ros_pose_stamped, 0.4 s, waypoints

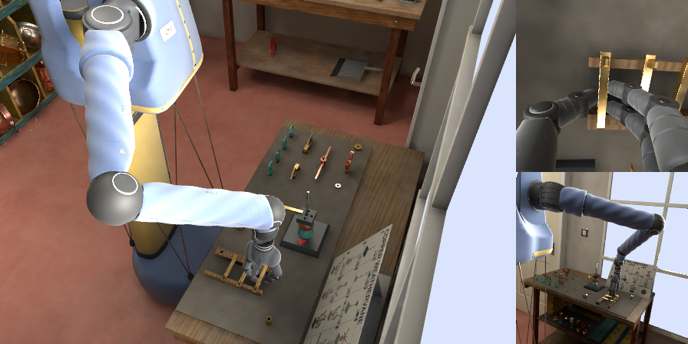R 589 -469 44, -6 0 -100, -100 8 6, 9, tips 0 -16 177, 15 16 179, -15 16 178. Base. Camera 887 -1278 1413, -24 65 -72, 95 32 -3
pose: {position: {x: 0.5893, y: -0.4690, z: 0.0439}, orientation: {x: 0.679, y: -0.733, z: -0.022, w: 0.020}}
gripper: {position: 0.0093}
thumb: {thumb_x: 0.0000, thumb_y: -0.0158, thumb_z: 0.1771}
index: {index_x: 0.0152, index_y: 0.0156, index_z: 0.1787}
middle: {middle_x: -0.0152, middle_y: 0.0163, middle_z: 0.1778}
base: {forward: 0.0000, left: 0.0000, turn_left: 0.000}

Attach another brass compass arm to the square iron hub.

pose: {position: {x: 0.5893, y: -0.4690, z: 0.0436}, orientation: {x: 0.679, y: -0.733, z: -0.022, w: 0.021}}
gripper: {position: 0.0000}
thumb: {thumb_x: 0.0000, thumb_y: 0.0063, thumb_z: 0.1664}
index: {index_x: 0.0152, index_y: -0.0019, index_z: 0.1711}
middle: {middle_x: -0.0152, middle_y: 0.0009, middle_z: 0.1713}
